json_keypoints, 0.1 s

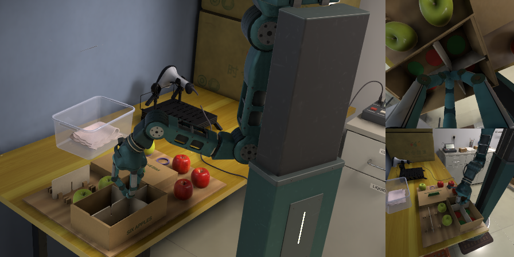R 242 288 834, 1 0 -100, -65 -76 0, 0, tips 0 -7 152, 8 5 150, -7 4 153. Base. Camera -961 928 1714, 74 -52 -44, -54 -84 9
{"arm": {"points": [241.0, 288.3, 954.3, 248.2, 295.8, 834.3, 235.1, 280.7, 834.3], "thumb": [0.0, -7.0, 152.1], "index": [8.2, 4.7, 149.6], "middle": [-7.2, 4.2, 152.5]}, "base": [0.0, 0.0, 0.000]}

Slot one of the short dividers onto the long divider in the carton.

{"arm": {"points": [241.0, 288.2, 959.0, 249.3, 297.0, 839.1, 234.0, 279.2, 839.0], "thumb": [0.0, -11.5, 151.6], "index": [11.8, 6.8, 151.2], "middle": [-10.2, 6.2, 151.5]}}
